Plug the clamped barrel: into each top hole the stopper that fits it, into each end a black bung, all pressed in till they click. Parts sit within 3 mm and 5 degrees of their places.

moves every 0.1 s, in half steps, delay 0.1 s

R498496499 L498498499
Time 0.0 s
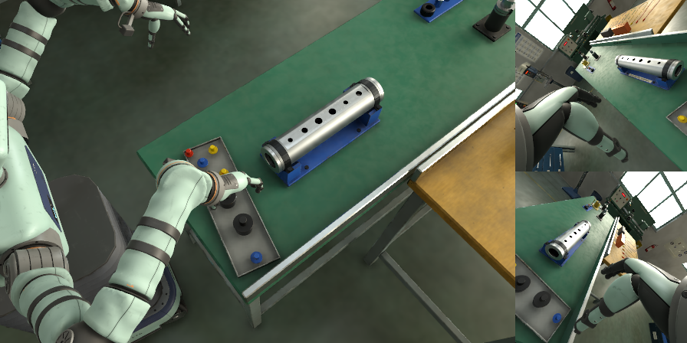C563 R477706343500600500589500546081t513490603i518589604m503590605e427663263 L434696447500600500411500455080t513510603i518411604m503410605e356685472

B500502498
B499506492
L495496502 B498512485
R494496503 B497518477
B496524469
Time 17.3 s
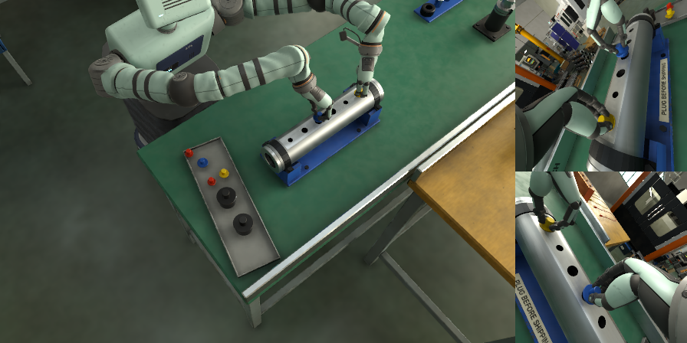C563 R533754428500600500582500443007t513528604i518549606m504547605e441723428 L565758452500600500506500600007t513470604i518451605m503450605e540742536

Lt501491497i499505499m501503499
Lt501490497i499506498
Lm500504498
Lt500493497i499505498m500504498
L496494500t500498499i500502499m500501499
L496498500t500501500i500499500m500499500
L496494503t500501500m500498500
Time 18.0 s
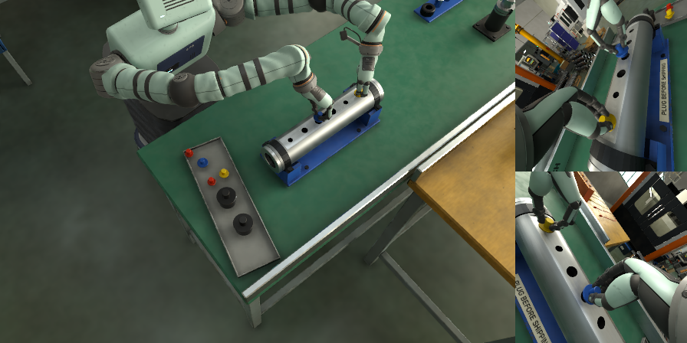C563 R533753428500600500582500443007t513528604i518549606m504547605e440722428 L565757452500600500505500600009t513471604i518450605m503449605e540742537

L496490503t500502500i500498500m500498500
L496482500t500503500i500498500m500498500
L499472502t500506500i500494500m500494500
L512466511t500506500
L523462520
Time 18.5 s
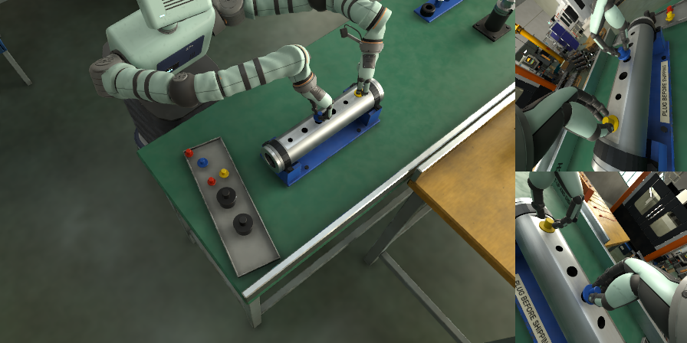C563 R533753428500600500582500443007t513528604i518549606m504547605e440722428 L566753453500600500505500600019t512475604i518445605m503444606e540740535

L526470523m500499499
L522482519
L510490510
L500494504
hold
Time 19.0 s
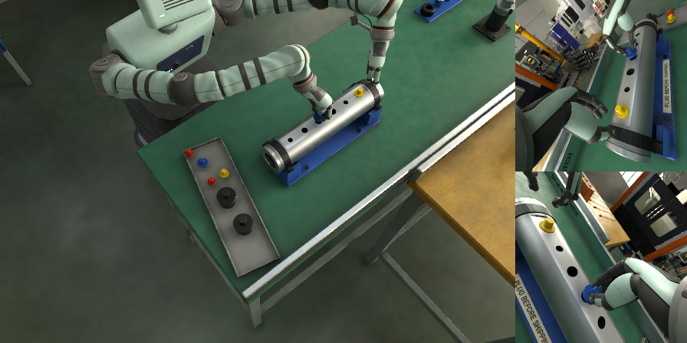C563 R533753428500600500582500443007t513528604i518549606m504547605e440722428 L572748457500600500506500600024t512478604i518442605m503442605e540737535

hold
hold
R496502500
R494506499
R495508497
R496512500
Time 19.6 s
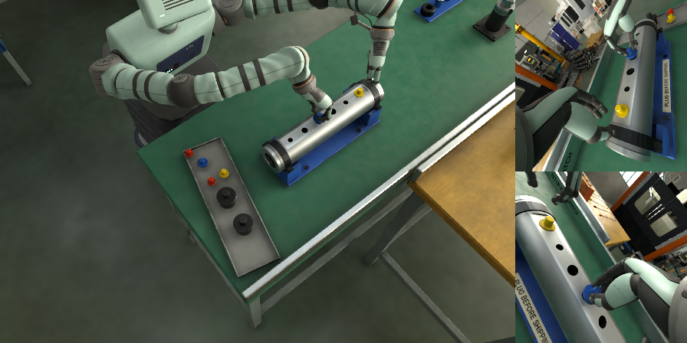C563 R533755427500600500582500443007t513528604i518549606m504547605e440723427 L572748457500600500505500600024t512478604i518442605m503442605e540737535

R496516503
R495522502
R496528500t501511497i498488496e506526494
R496524500502500501500e505524496
R496526500t500512496i499490497e505522496 L498498499
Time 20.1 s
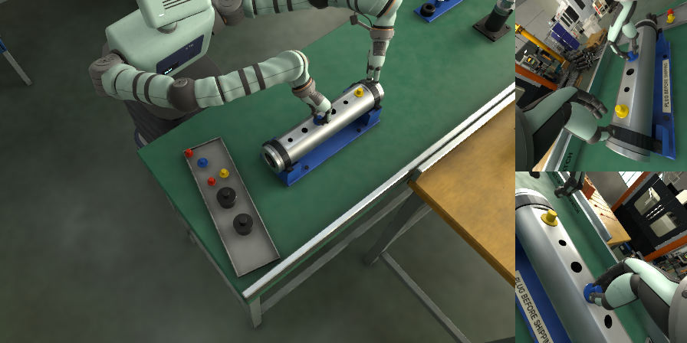C563 R533758427501600500582499443006t513530604i518550606m504547605e440725426 L571748457500600500505500600024t512478604i518442605m503442605e540737535

hold
R498520499
R498510499
R497500501
R497490501
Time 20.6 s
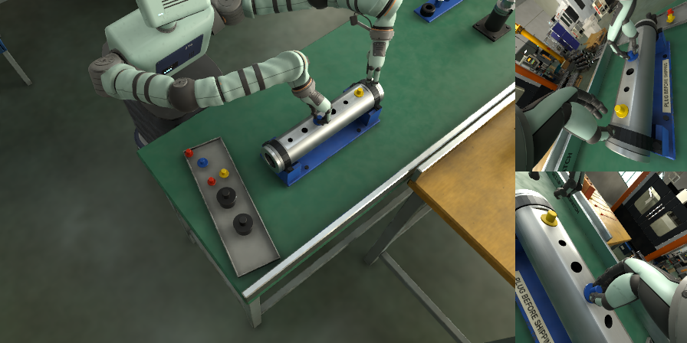C563 R533758427501600500582500443007t513529604i518550606m504547605e440726426 L572749457500600500505500600024t512478604i518442605m503442605e540738534

R496490500
hold
hold
hold
R495496502t501510497i499493498
R495500502t500503499i500498499m500499499 L493498501
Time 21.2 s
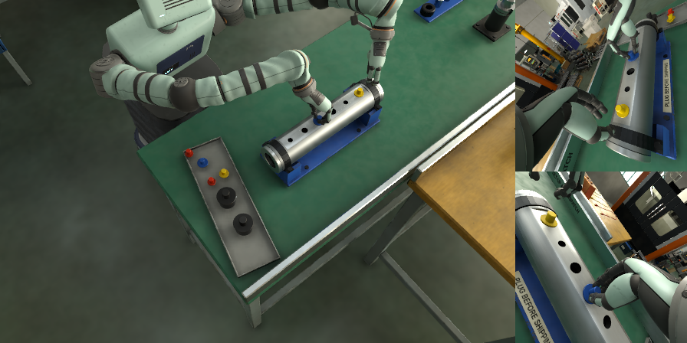C563 R533757427500600500582500443007t513529604i518550606m504547605e440725426 L572748457500600500505500600024t512478604i518442605m503442605e540737535

R496496500t500499500i500501500m500501500 L483500498
R496490500t500498500i500501500 L470502493
R496482500t500498500i500501500m500502500 L444508486
R491470500t500498500i500502500m500503500 L422512480500502500500
R469462490500504500500t500495500i500506500m500507500 L406516476500504500500
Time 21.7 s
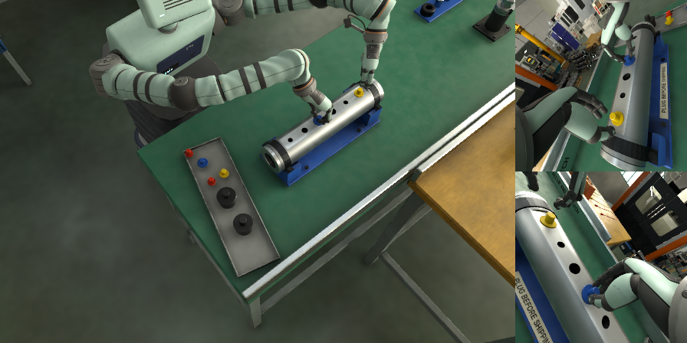C563 R533755427500600500582500443012t513526605i518552606m504549605e440723427 L563750455500600500506500600024t512479604i518442605m503442605e540739538

R445460479500506500500t500494500i500507499m500509500 L399518472500504500500
R424466468500508500500t500496500i500505499 L395518470499504502500
R412470461500512500500 L395516470499504502500
R408472459500512500500i499500500e431484438 L395518470
R406474460502512501500e429488443 L395518470502504501500
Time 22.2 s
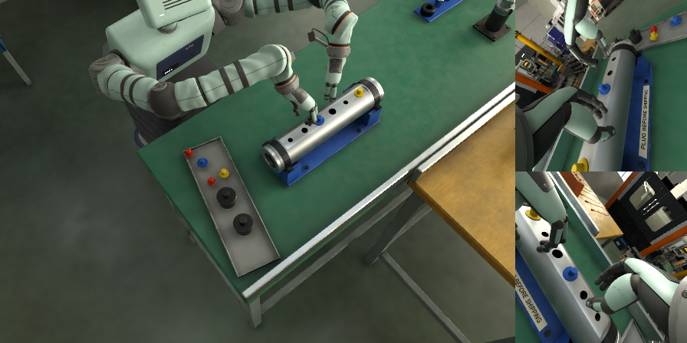C563 R516746419501600500577499436025t513521605i518559605m504558605e424715411 L536756447501600500509500600024t512479604i518442605m503442605e540740537

R406478460501512503500e428488452 L397516471
R406480460501512503500 L396518473499504502500
R406480460501512503500 L397516471499504502500
R404480459501512503500 L397516471499504502500
R404482459502512501500 L396518473500504500500
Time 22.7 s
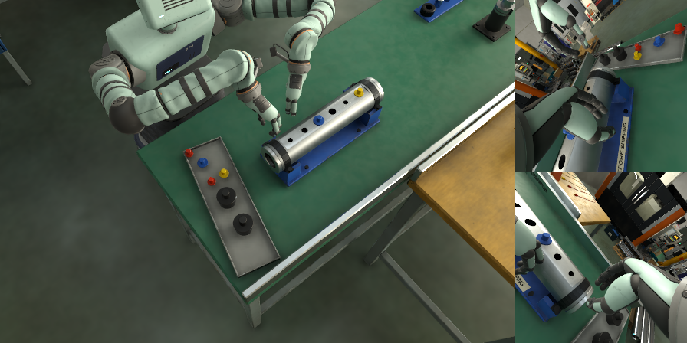C563 R491741408501600500570499428025t513520605i517558605m504558605e402711399 L508761438500600500512500599024t512479604i518442605m503442605e539740523

R406484460502512501500 L396518473500504500500
R407486458499512502500 L397518471
R406488460499512502500 L399518472499504502500
R404490459501512503500 L399518472
R406492460501512503500 L398518474500504500500
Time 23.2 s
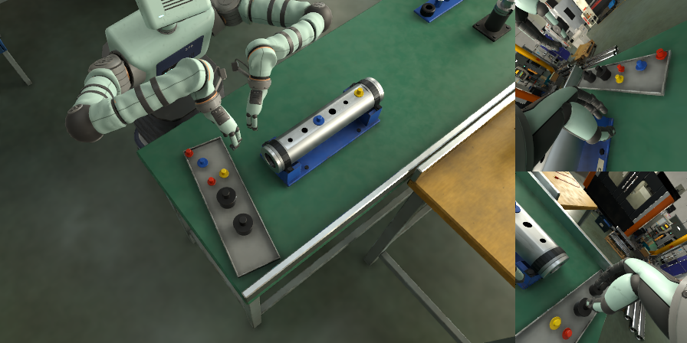C563 R465738396501600500561499421025t513520605i517558605m504558605e377711395 L479767430500600500515500599024t512479604i518442605m503442605e532739503

R411494463500512500500 L398518474
R421496466500510500500 L400520475497504501500
R439500474501508503500 L401520473497504501500
R460500485501506503500 L402520474499504502500
R482498495 L406520476
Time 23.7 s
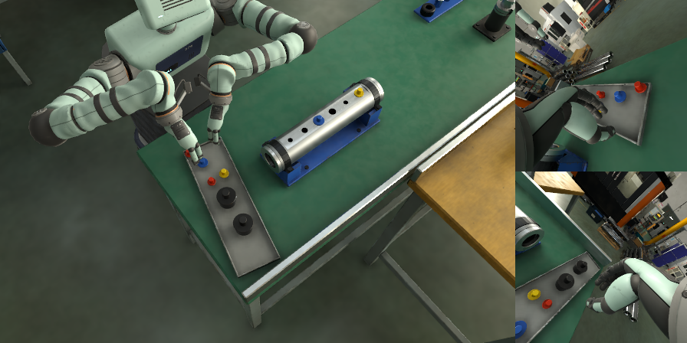C563 R444737387501600500554500416025t513520605i517558605m504558605e359714396 L451773422500600500518500598024t512479604i518442605m503442605e517738482

R495498502 L414518478499502502500
L436514483
R501496503 L457508490498502499500
L479504497
hold
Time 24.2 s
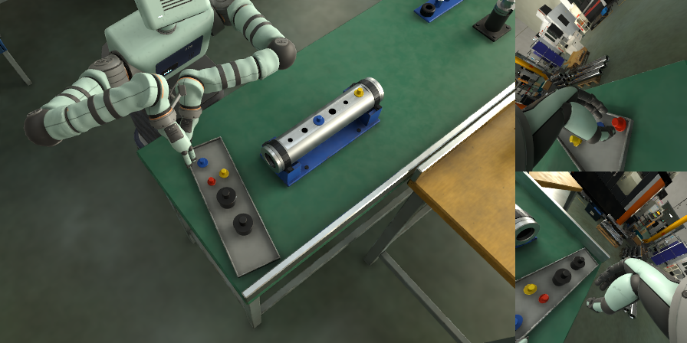C563 R443738386500600500553500415025t513520605i517558605m504558605e359714396 L433778417501600500520499598024t512479604i518442605m503442605e504739472

L501496503499500502500
hold
hold
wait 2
R502496505
R505496507 L504498505
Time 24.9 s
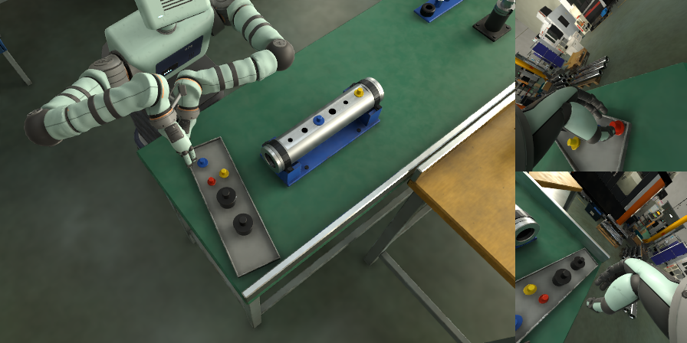C563 R443738386500600500553500415025t513520605i517558605m504558605e359714396 L433778417500600500520500598024t512479604i518442605m503442605e505739472

hold
hold
hold
L501506503500502500500
L503514504t500498500i499503500m500502500
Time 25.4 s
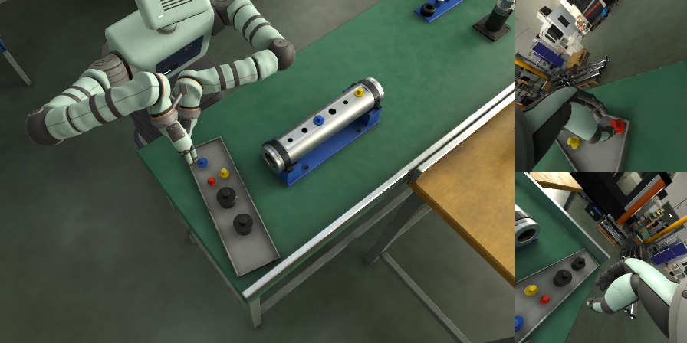C563 R443738387500600500553500415025t513520605i517558605m504558605e359714396 L433779417500600500520500598024t512479604i518442605m503442605e505740473

L502522505t500496500i499505500m500504500
L501526503i500505500e503532499
L501520503t500497500i500505500m500504500
L501510503t500497500i500505500m500504500
Li500505500m500504501
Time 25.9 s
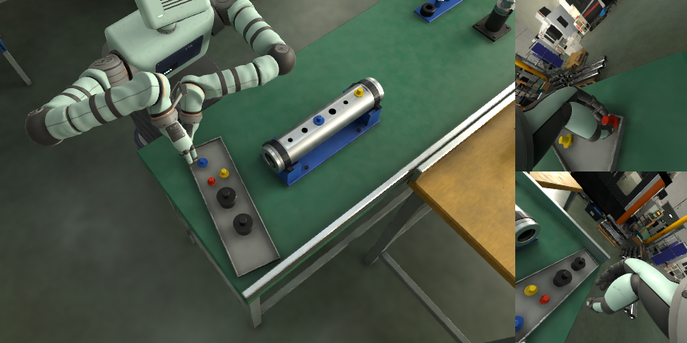C563 R443738387500600500553500415025t513520605i517558605m504558605e359714396 L434785417500600500521500598015t513475604i518448605m503446605e506745473

Lt500497501i500506500m500504501
L499498502t500502500i500500499m500505500
L499496502i500499499m500506499
L501486503m500506500
L504470505m500505500
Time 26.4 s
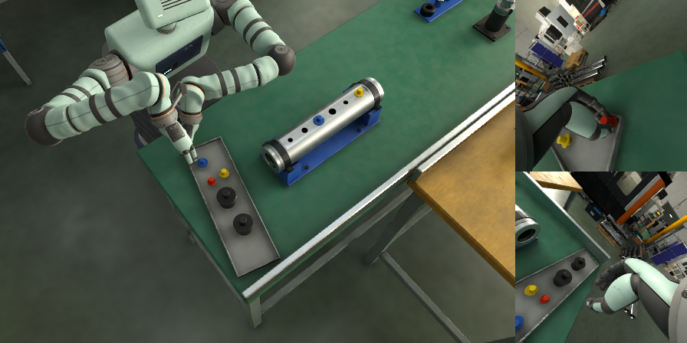C563 R443738387500600500553500415025t513520605i517558605m504558605e359714396 L434785417500600500521500598011t512476604i518450605m503453605e506744473

R501496503 L528458511t501496500i500501500m500500499
R503498504 L556452514500498500500t501491498i500504499m501500498
R505506507 L578452520500496500500t500493499i500503499
R510518510500496500500 L591454522500496500500i500503499m500502499
R519538515500492500500 L595460522t500494499i499504499m500503499
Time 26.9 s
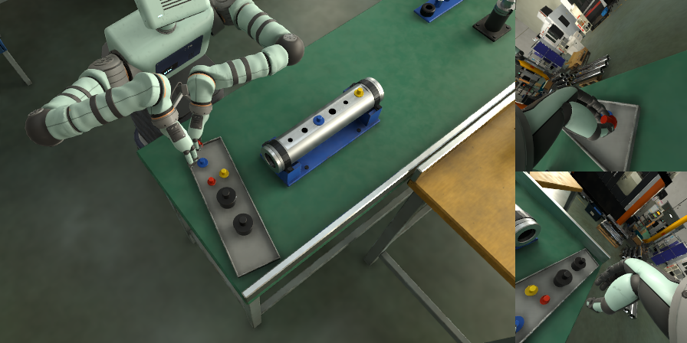C563 R444739387500600500554500416025t513520605i517558605m504558605e360715395 L447774420500600500519500598009t513473604i518450605m504454605e517738483

R528558520500488500500 L595462522500498500500t500493498i499505499
R532572524500486500500 L597462523500496500500t500491497i499505498m500504498
R536580526498486499500 L598464524501496498500t501490497i500506498
R538582527498484499500 L598466524501496498500
R538582527500484500500 L597468523502496501500t501489497i500508498m501505499e535510562
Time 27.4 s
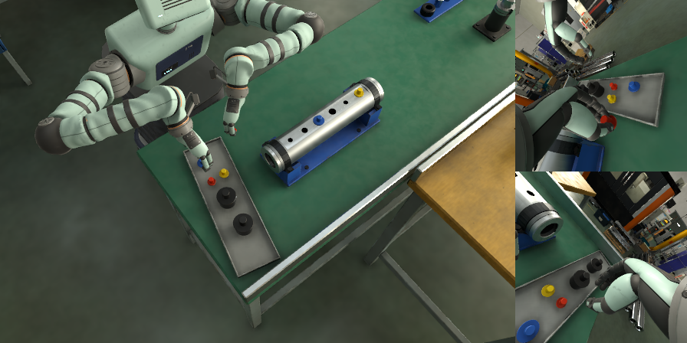C563 R453758393500600500563500423025t513520605i517558605m504558605e366721391 L474764426500600500517500599007t513473604i518451605m503454605e531736502

R535576528500486500500 L597468523
R532568524500486500500 L599470522501496498500i499508497m501505498
R524552518500490500500 L599472522
R514532512501494498500 L598474521500496500500
R505514507501496498500 L597476523500496500500
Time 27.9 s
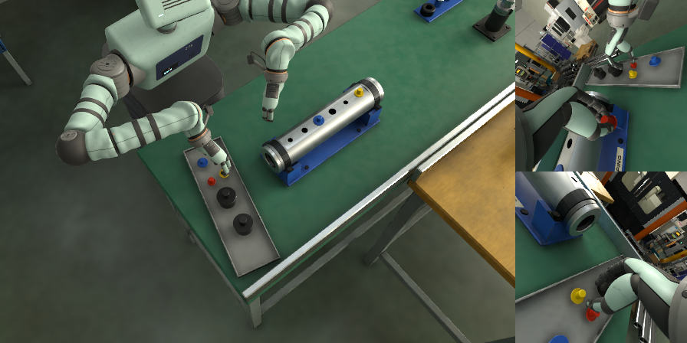C563 R461777398500600500572500431025t513520605i517558605m504558605e374729388 L502757432499600500514500599007t513473604i518452605m504455605e538737518

L598476524
L598480524501496498500
L599484522
L599486522500496500500
L599490522498496499500
